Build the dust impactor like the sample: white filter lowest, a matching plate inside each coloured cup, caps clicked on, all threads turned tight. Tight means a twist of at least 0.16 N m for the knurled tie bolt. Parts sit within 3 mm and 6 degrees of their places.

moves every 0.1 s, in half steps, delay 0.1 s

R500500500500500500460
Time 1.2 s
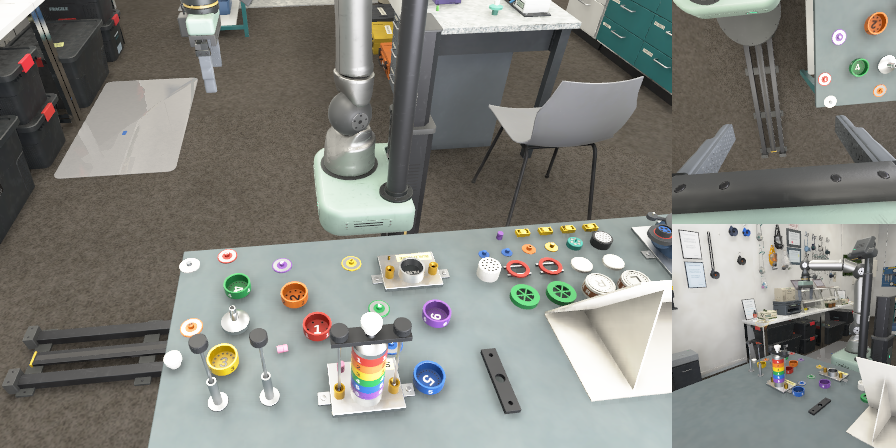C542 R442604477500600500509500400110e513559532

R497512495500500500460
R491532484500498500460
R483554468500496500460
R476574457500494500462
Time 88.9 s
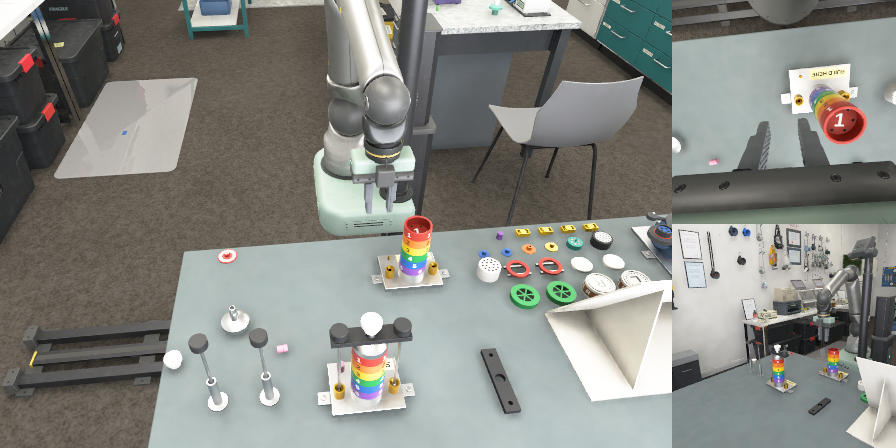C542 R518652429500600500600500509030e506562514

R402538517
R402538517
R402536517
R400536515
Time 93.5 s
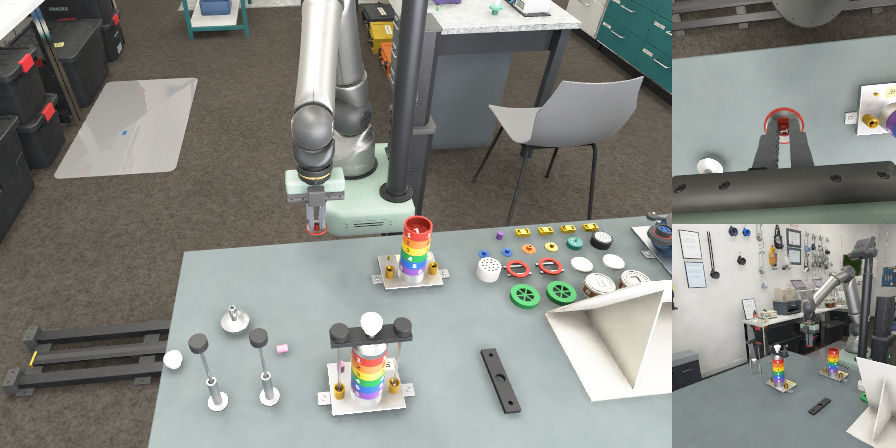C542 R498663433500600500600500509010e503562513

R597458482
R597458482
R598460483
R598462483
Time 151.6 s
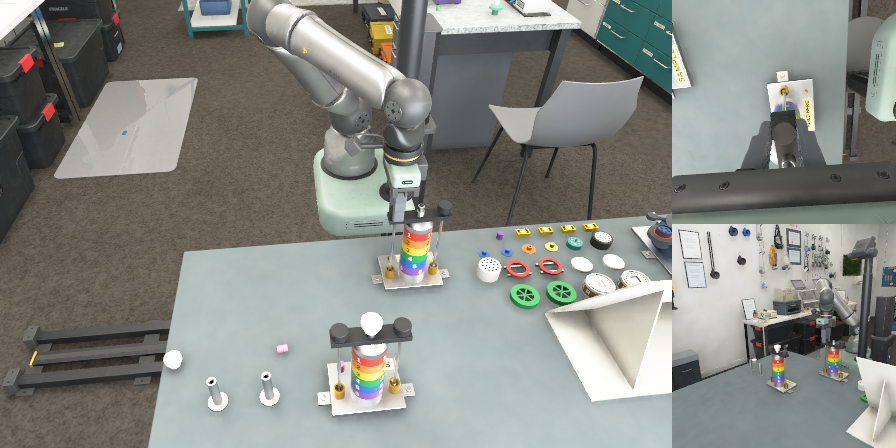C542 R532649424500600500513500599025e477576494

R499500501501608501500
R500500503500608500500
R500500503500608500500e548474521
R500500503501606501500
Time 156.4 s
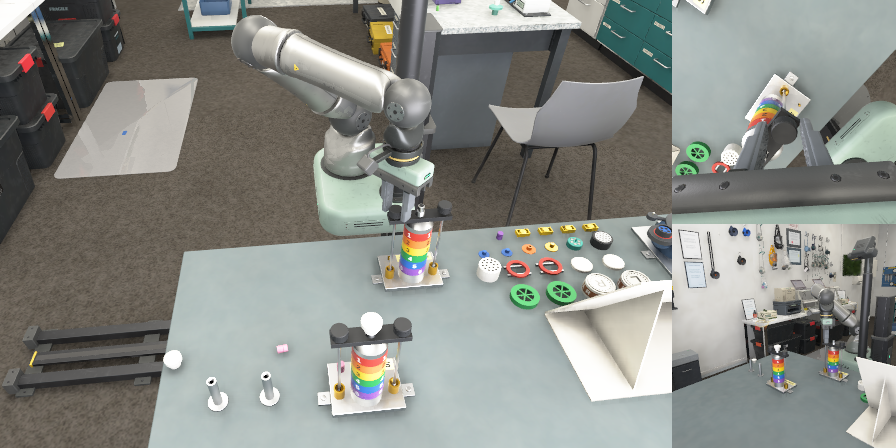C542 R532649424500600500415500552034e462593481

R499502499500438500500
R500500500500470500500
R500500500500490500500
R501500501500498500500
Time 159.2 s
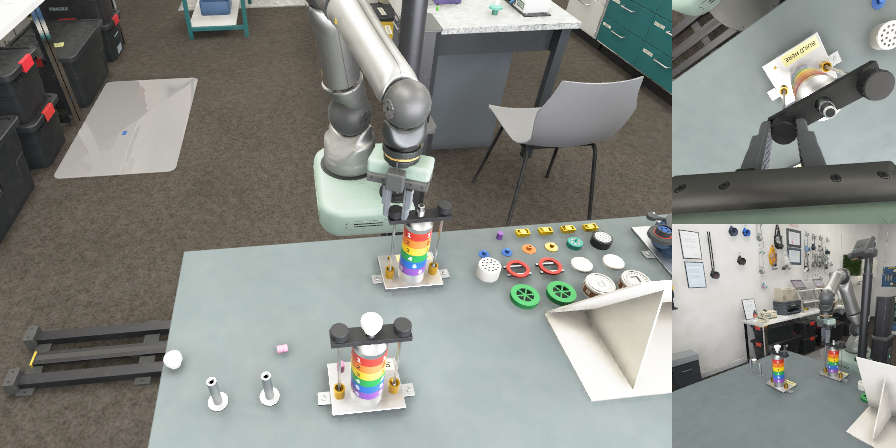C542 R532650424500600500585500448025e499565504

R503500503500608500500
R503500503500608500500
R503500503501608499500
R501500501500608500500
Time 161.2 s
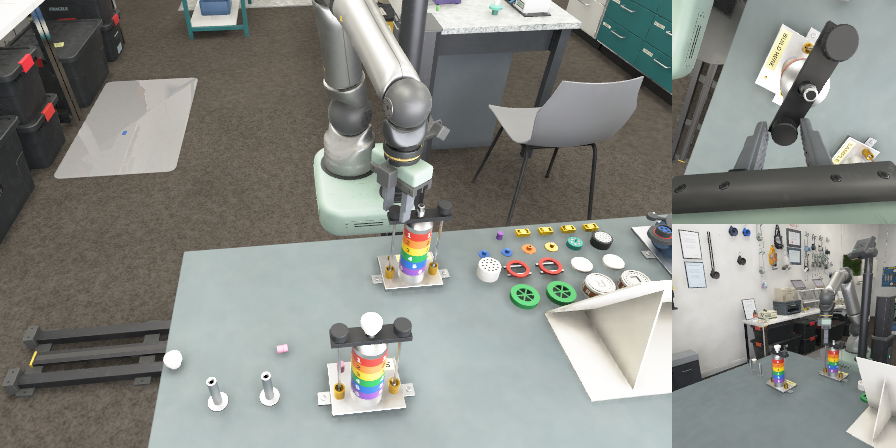C542 R532650424500600500577500437034e500565505

R500502500500394500500e468510488
R500500500500396500500
R500500500500396500500
R500500500501394501500
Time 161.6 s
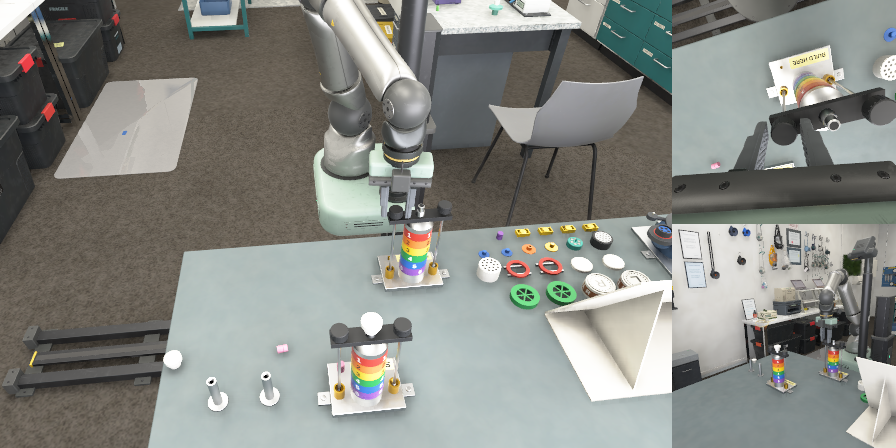C542 R532650424500600500599500513034e493567502

R500500500501394501500e455520478
R500500500500394500500
R500500500500394500500
R500500500500394500500e447532472
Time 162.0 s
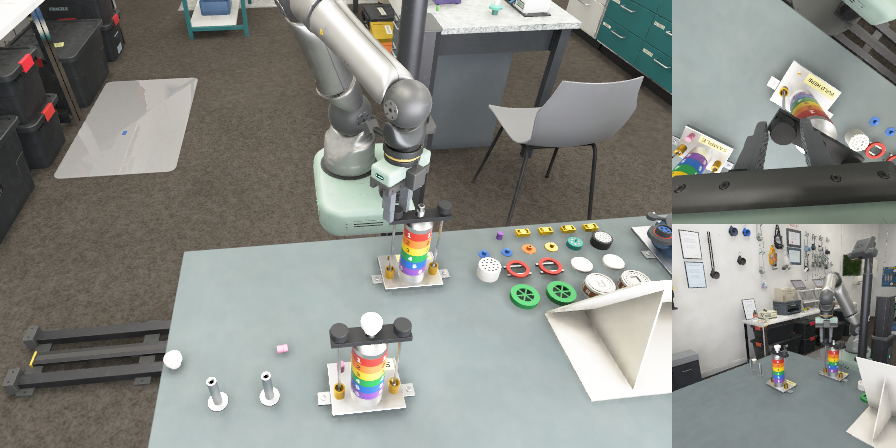C542 R532650424500600500558500582034e483572497

R500500500500394500500
R500502500500396500500
R501502501500396500500
R500500500500394500500e453548463
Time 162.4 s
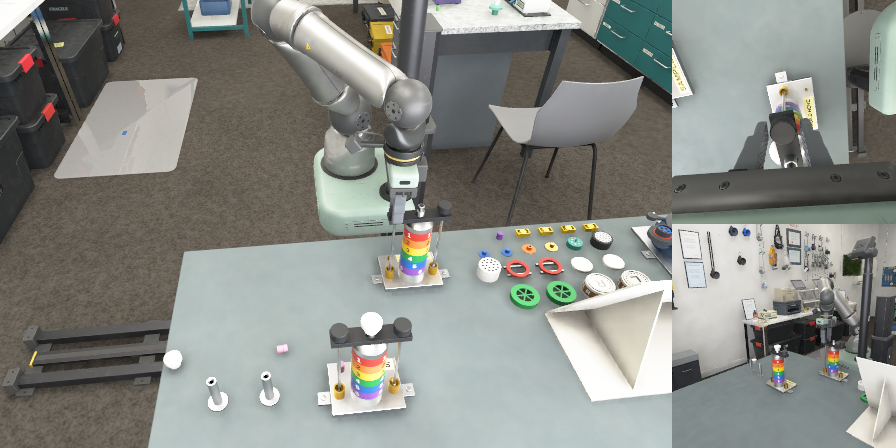C542 R532650424500600500480500598034e472580491

R500500500500394500500
R501502499500396500500
R500500500500396500500
R500500500501396501500e471552463
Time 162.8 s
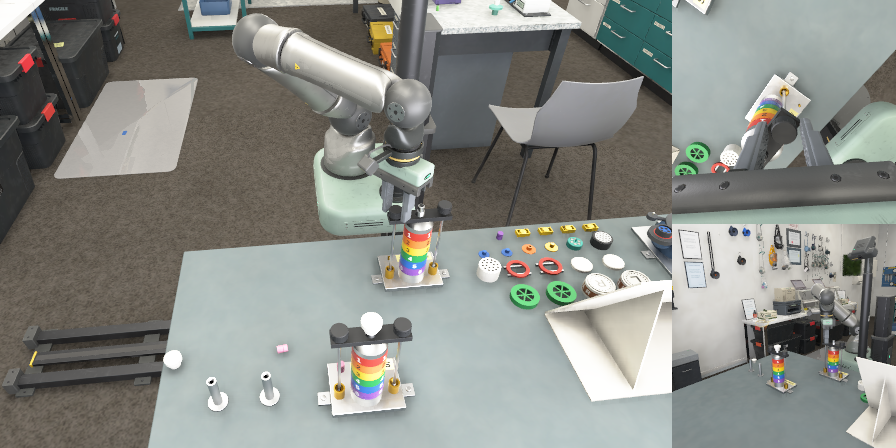C542 R532650424500600500415500552034e463591483

R500500500501422501500
R500502500500456500500
R500500500500480500500
hold
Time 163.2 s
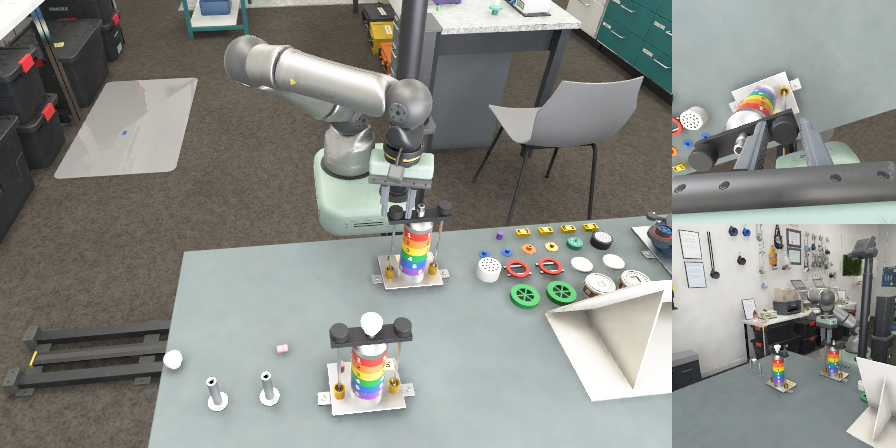C542 R532650424500600500401500514034e460597479

hold
R501500501500500500466
R500500500
hold
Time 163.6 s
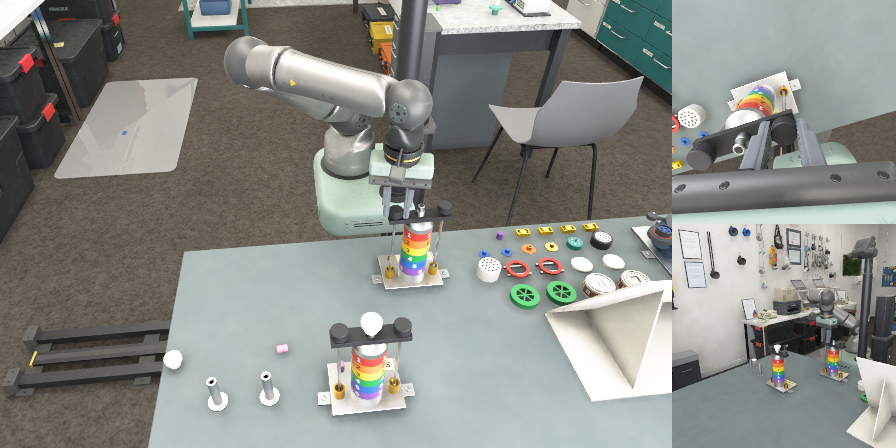C542 R532650424500600500401500514025e460597479

hold
R500500500499504499500
R500500500499536499500
R501500501500578500500e517466523
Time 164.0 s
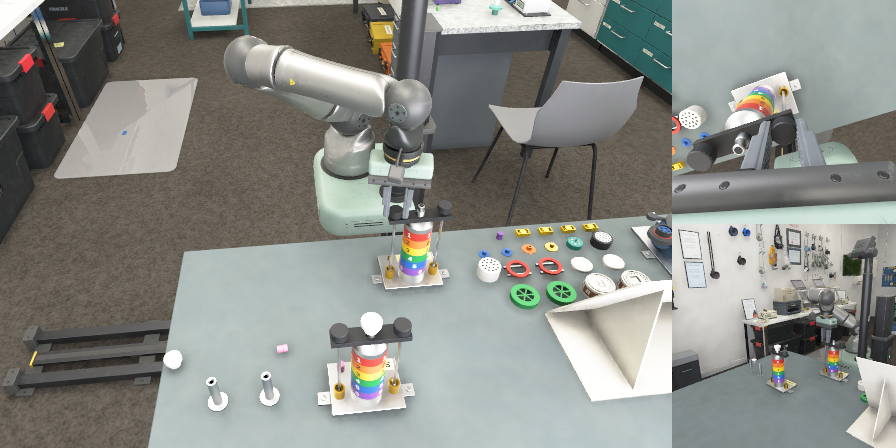C542 R532650424500600500403500525025e461595480

R501500501500600500500
R500500500500604500500
R500500500500604500500
R500500500500604500500e536456532
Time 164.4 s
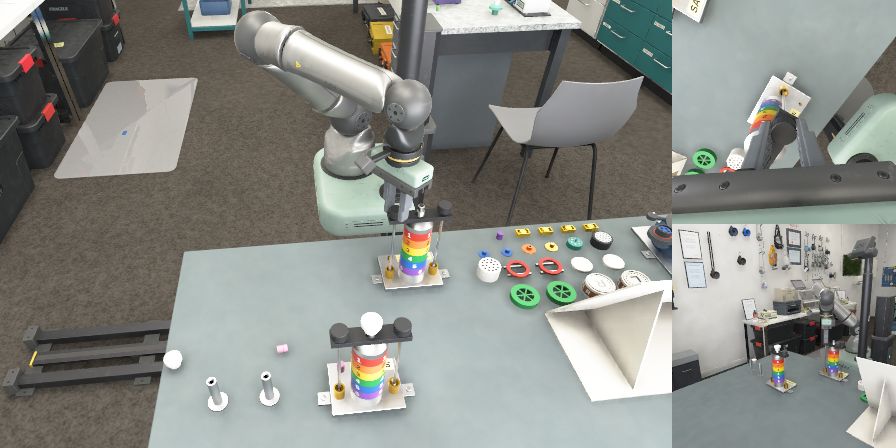C542 R532650424500600500450500587025e468584488

R500500500500604500500
R500500500500604500500
R501500501500604500500e546462530
R501500501500604500500
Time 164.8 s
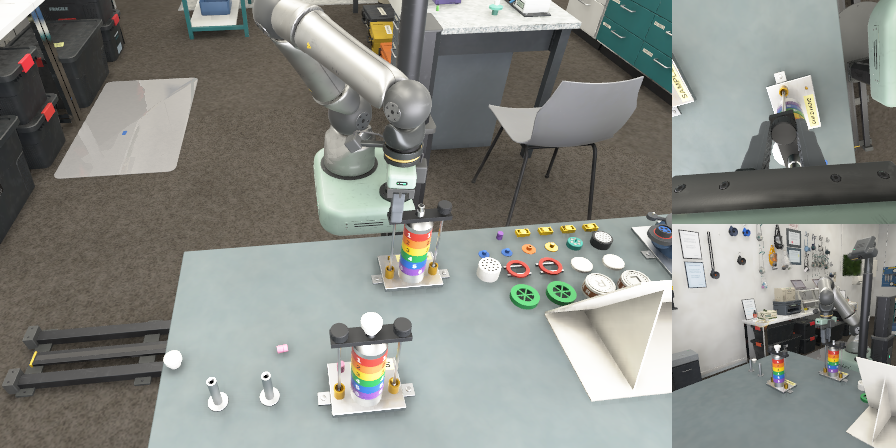C542 R532650424500600500528500596025e478575494

R501500501500602500500
R501500501500602500500
R501500501500604500500e545476522
R501500501500604500500
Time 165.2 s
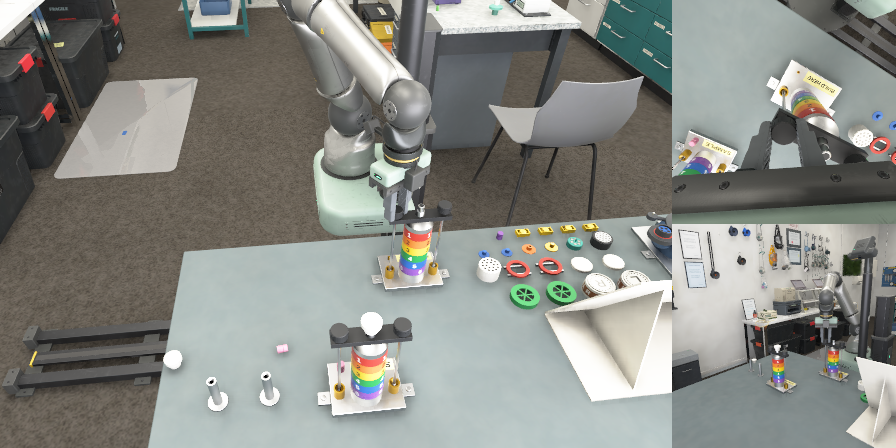C542 R532650424500600500588500547025e488569500

R501500501500604500500
R501500501500604500500
R501500501500604500500
R501500501501604501500
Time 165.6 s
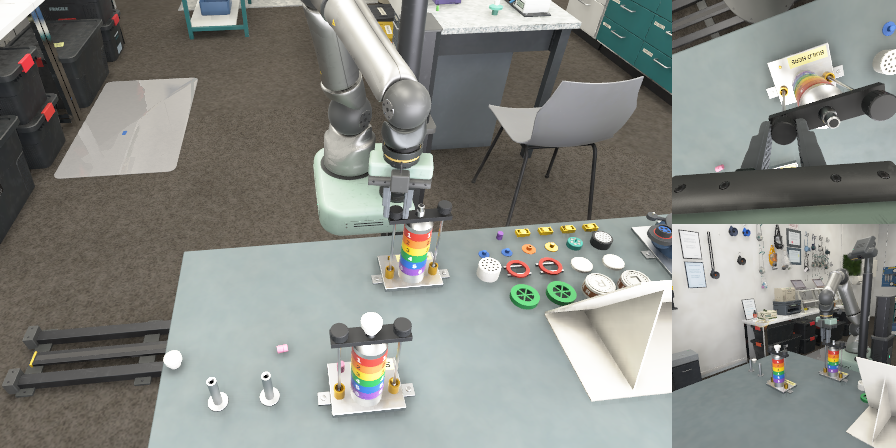C542 R532650424500600500595500468025e497565503

R501500501501604501500
R501500501500604500500
R501500501500604500500
R501500501500602500500
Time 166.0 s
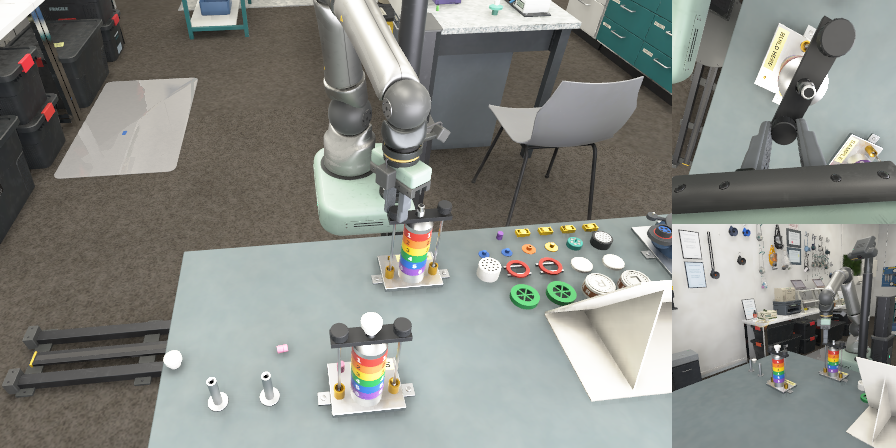C542 R532650424500600500542500409025e503564505

R501500501500602500500
R501500501500604500500
R501500501500590500500
R501500501500572500500
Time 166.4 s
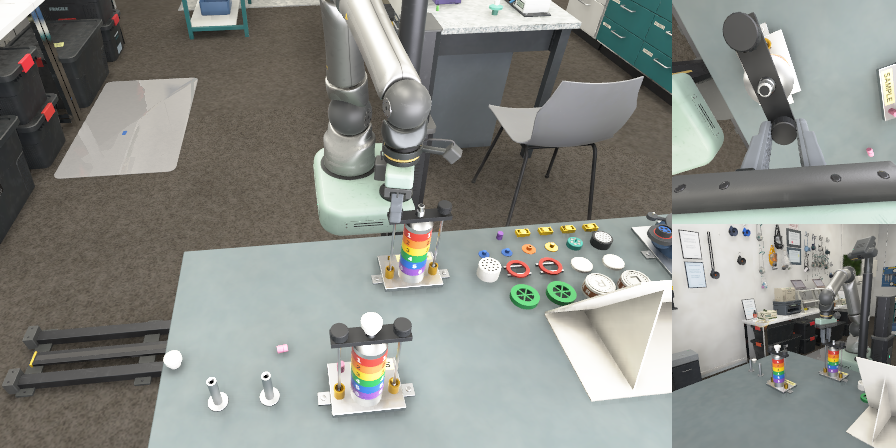C542 R532650424500600500469500405025e506563506

R501500501500554500500
R501500501500538500500
R501500501500524500500
R501500501500516500500
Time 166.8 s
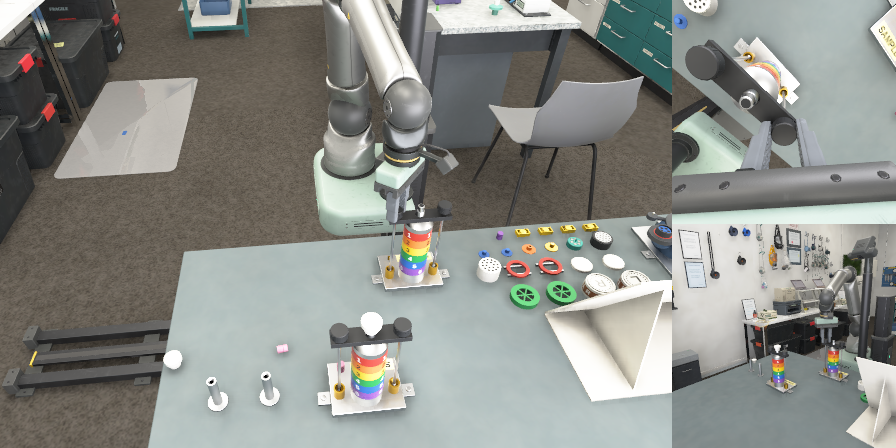C542 R532650424500600499443500418026e507563506

R500500503501510499500
hold
R499500501501504501500
hold
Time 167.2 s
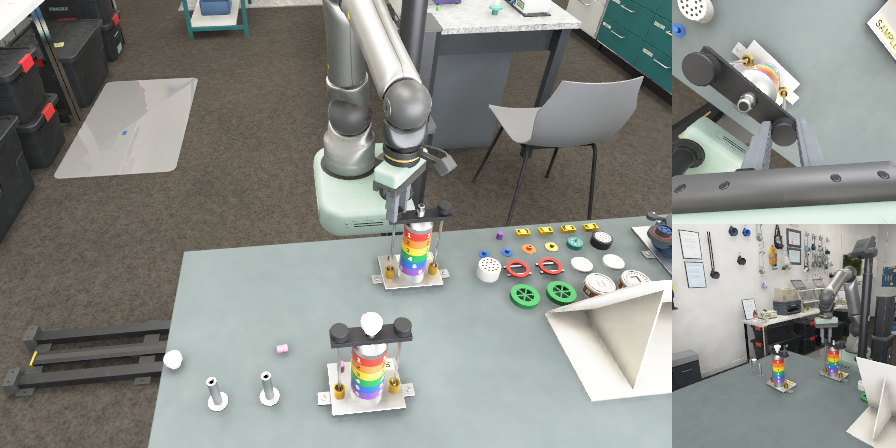C542 R532650424500600500440500420025e507563506

hold
R500500503500502500513
hold
R499498501
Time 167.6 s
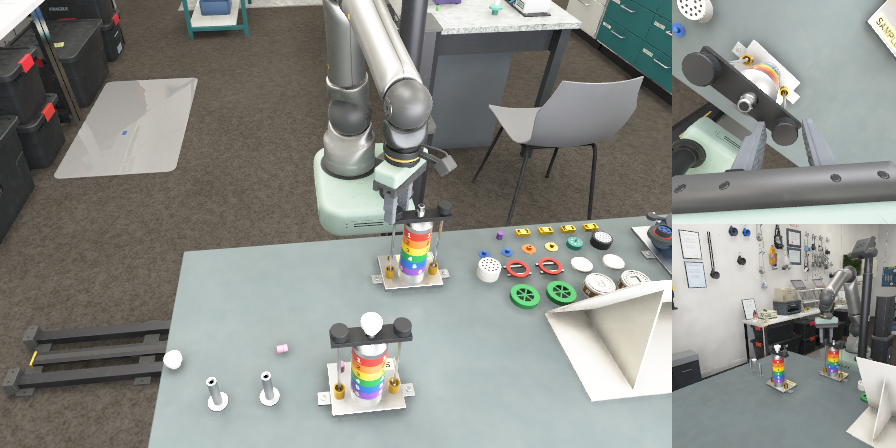C542 R532650424500600500439500421038e507563506

R499486499
R500470500
R513464501
R526468501500498500500
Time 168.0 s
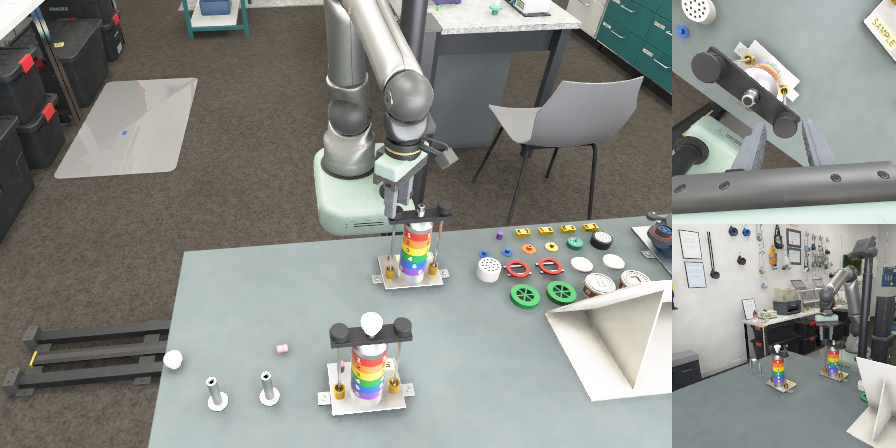C542 R533645424500600500439500421038e508563508

R527480503500488500500
R519490503500478500500
R516494501500470500500
R518496500500464500500e492504490
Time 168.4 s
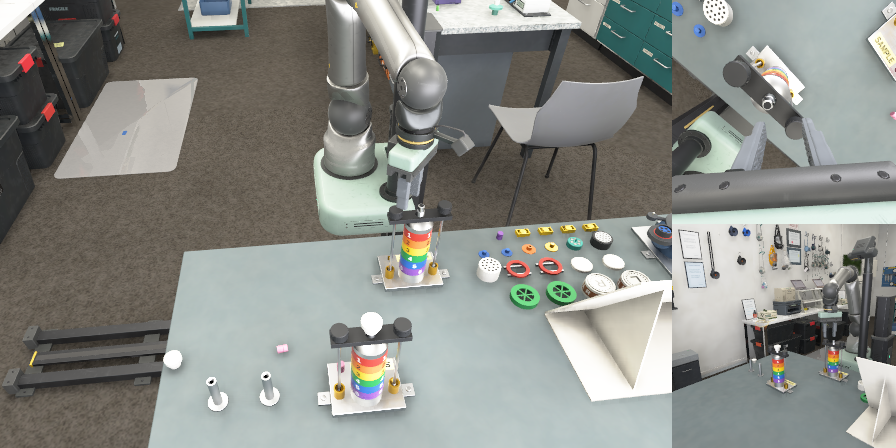C542 R538641424500600500452500413038e508563508

R523498502500462500500
R524498503500464500500
R527496503500468500500
R527496503500470500500
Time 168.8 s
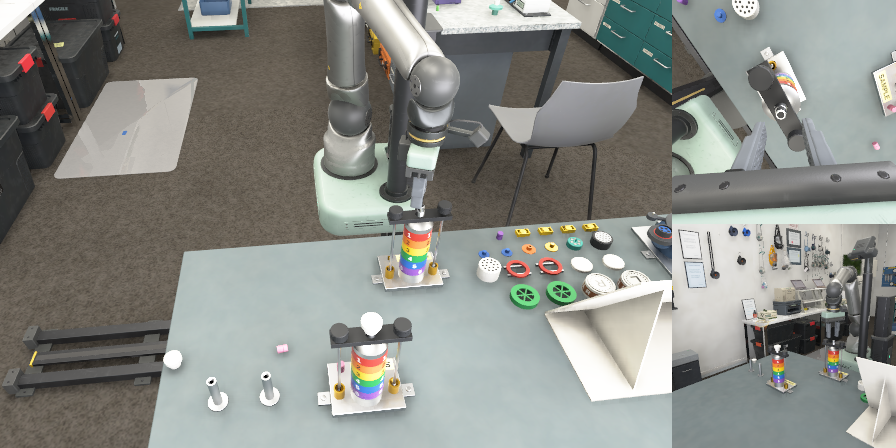C542 R543641425500600500477500403038e508563506

R527498503501468499500
R529500504501464499500
R527500503500464500500
R527498503500464500500
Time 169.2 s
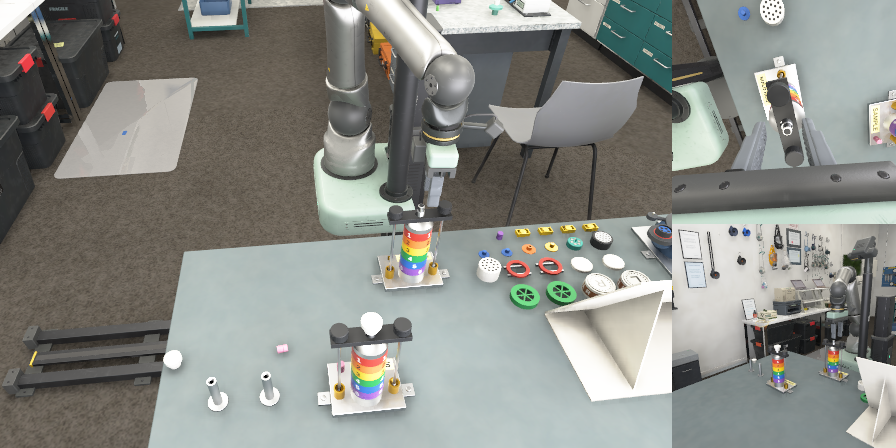C542 R549640426500600500504500400038e508564504

R523500502500468500500
R517502502500474500500
R517512502500484500500
R520524502500494500500
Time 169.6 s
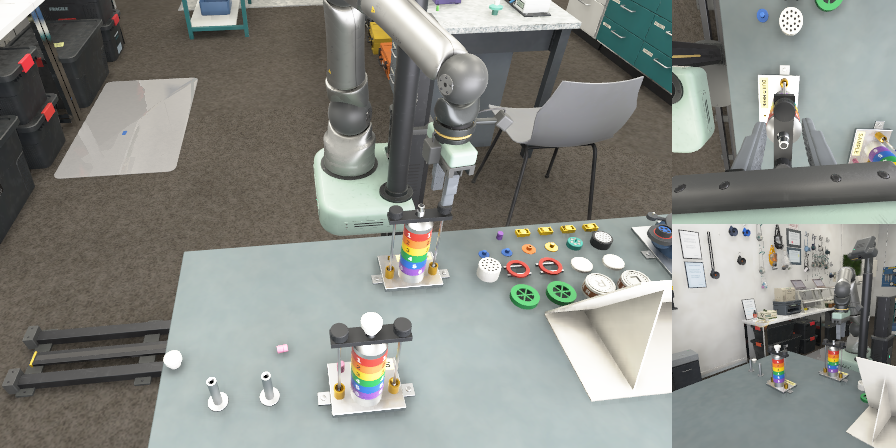C542 R554641426500600500524500403038e508565502

R514536502
R504540501500498500500
R500530500500466500500
R500512500500424500500
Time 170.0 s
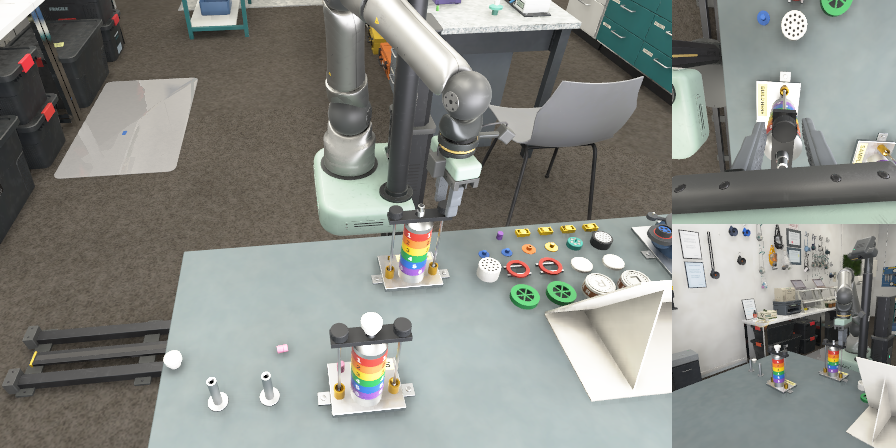C542 R556649426500600500535500406038e507566498

R500500500500404500500e475508486
R500500500500400500500
R499500499500400500500
R500500500500400500500
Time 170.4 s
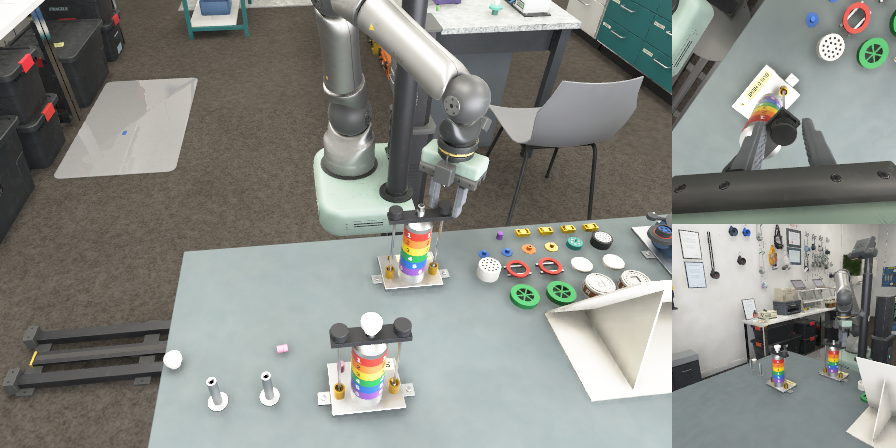C542 R556649426500600500590500456038e502568495

R500500500500400500500e466516475
R500500500500398500500
R500500500500398500500
R500500500501400501500
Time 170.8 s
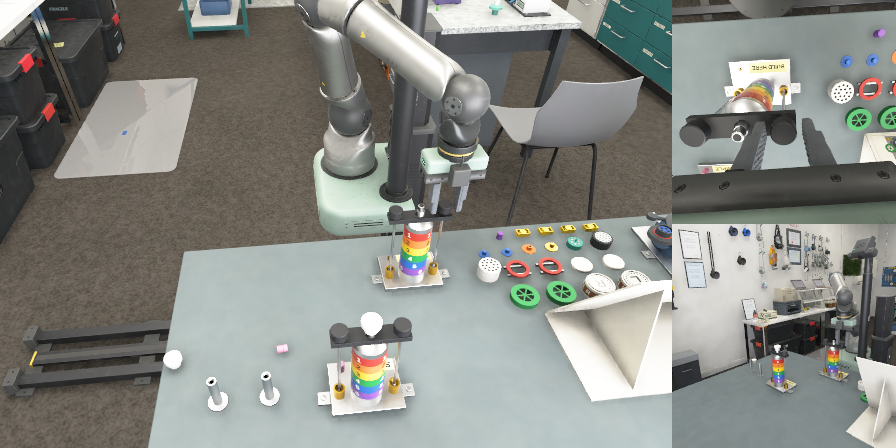C542 R556649426500600500594500533038e494572490

R500500500501400501500e461530465
R500500500500400500500
R499500499500400500500
R500502500500400500500e464538462
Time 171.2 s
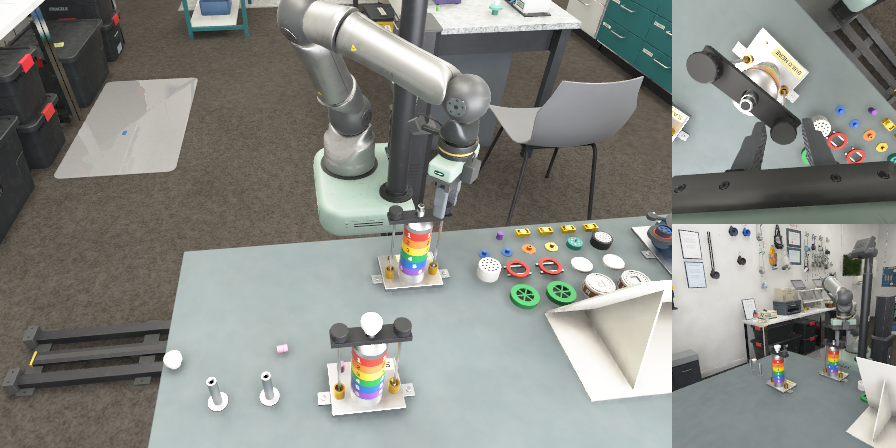C542 R556649426500600500544500590038e486578483

R500502500500400500500
R500500500500400500500
R501500501501400501500e475546462
R500500500501398501500
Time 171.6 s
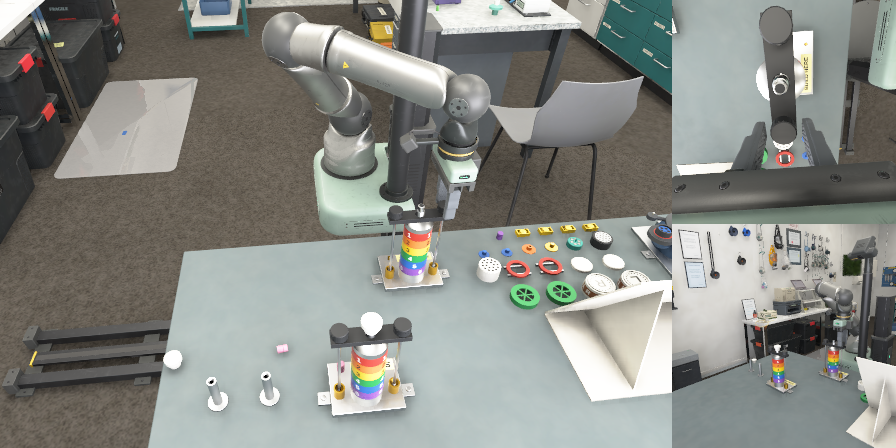C542 R556649426500600500468500595038e479588474

R500500500500398500500
R501500501500400500500e481546464
R500502500500400500500
R499502499500402500500
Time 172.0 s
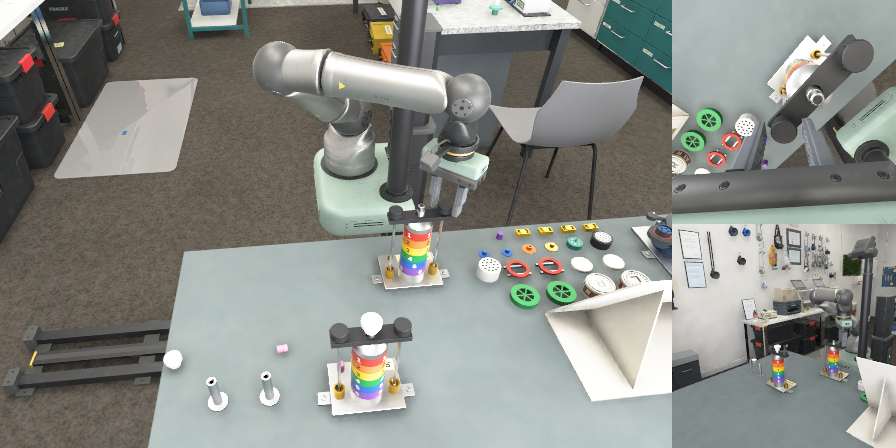C542 R556649426500600500411500545038e475598467

R500500500500426500500e493534478
R500500500500456500500
R500500500500480500500
hold
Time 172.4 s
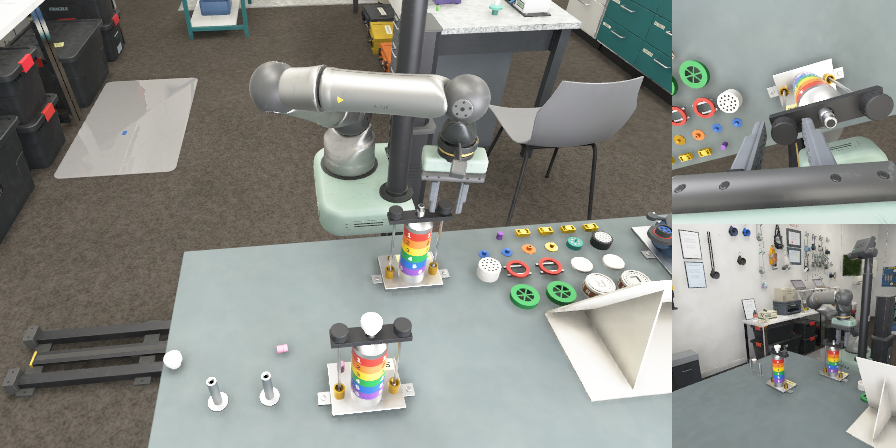C542 R556649426500600500400500507038e474603463

hold
R500500500500500500462
hold
hold
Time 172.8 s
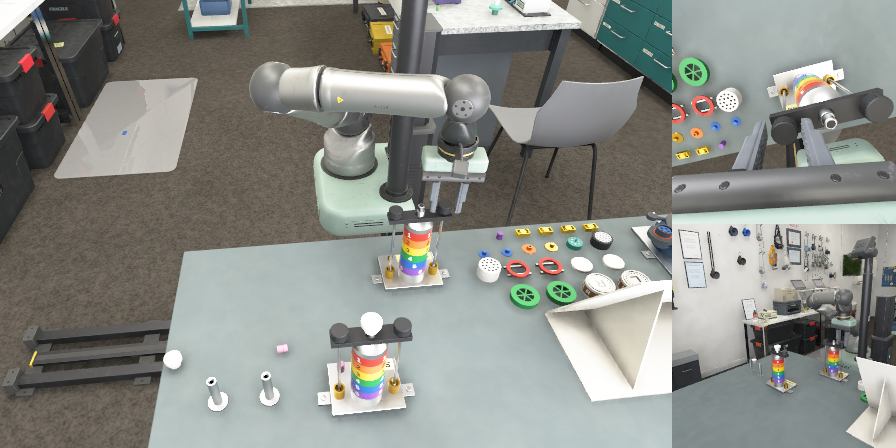C542 R556649426500600500400500507025e474603463

hold
R501500501500504500500
R501500501500538500500
R501500501500582500500e507466522
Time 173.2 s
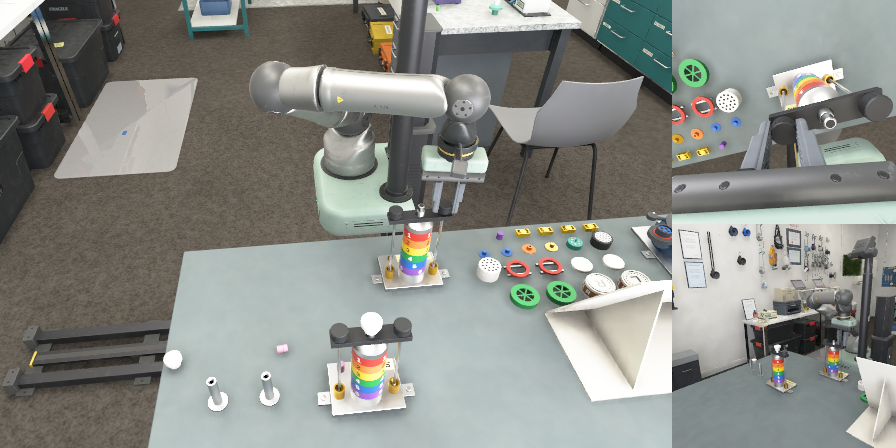C542 R556649426500600500402500519025e474601465

R501500501500604500500
R501500501500608500500e515452535
R501500501500608500500
R501500501500608500500e520454537
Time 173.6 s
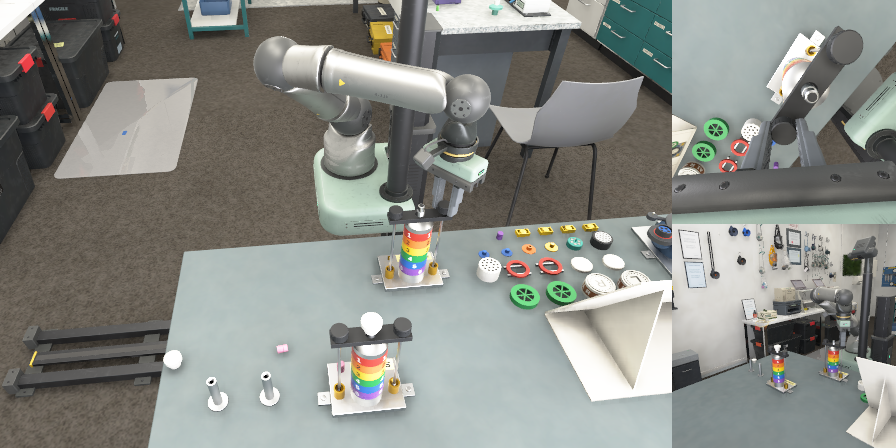C542 R556649426500600500447500585025e478591472

R501500501500608500500
R501500501500608500500
R501500501500608500500e530458538
R501500501500608500500
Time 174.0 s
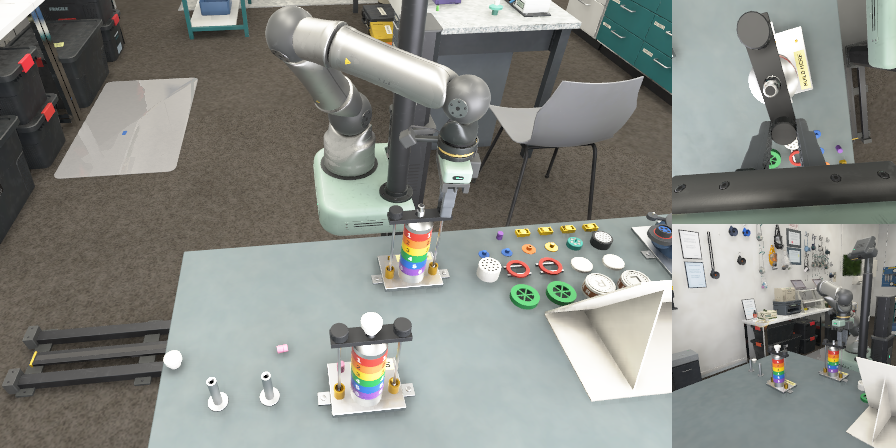C542 R556649426500600500527500596025e484581480

R501500501500608500500
R501500501500608500500e537466536
R501500501500608500500
R501500501500606500500
